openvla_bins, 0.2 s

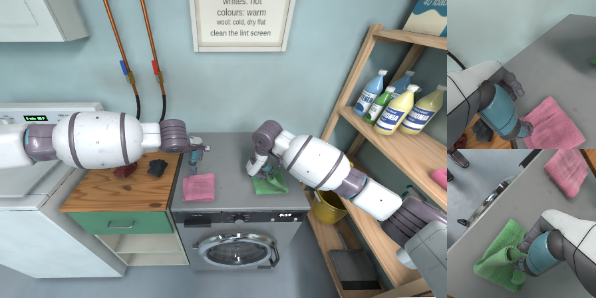R 197 119 787, 60 44 67, -79 47 39, 0, tips 21 42 155, 31 61 154, 6 60 154. L -115 61 735, 0 76 65, -9 64 -76, 60, tips 21 -18 153, 30 -98 154, 6 -98 155. Base. Head 0 40. Camera 1517, 0 -76 -64

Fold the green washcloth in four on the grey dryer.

121 133 132 128 138 113 0 128 128 128 128 128 128 128 128 128 128 128 128 128 128 128 129 128 128 128 128 128 128 128 128 128 128 128 128 128 128
